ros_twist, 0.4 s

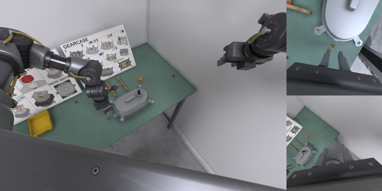R 530 -221 415, 50 5 -86, 10 -100 -1, 41. L 399 269 94, 0 0 -100, -68 -73 0, 26. Base. Head 11 57. Camera 119 13 756, 53 10 -84, 19 -98 0

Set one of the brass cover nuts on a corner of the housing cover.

right_twist: {linear: {x: 0.000, y: 0.000, z: 0.000}, angular: {x: 0.00, y: 0.00, z: 0.00}}
right_gripper: {position: 0.041}
left_twist: {linear: {x: -0.016, y: 0.014, z: -0.055}, angular: {x: 0.00, y: 0.00, z: 0.01}}
left_gripper: {position: 0.026}
cmd_vel: {linear: {x: 0.000, y: 0.000}, angular: {z: 0.000}}
head: {pan: 0.00, tilt: 0.00}
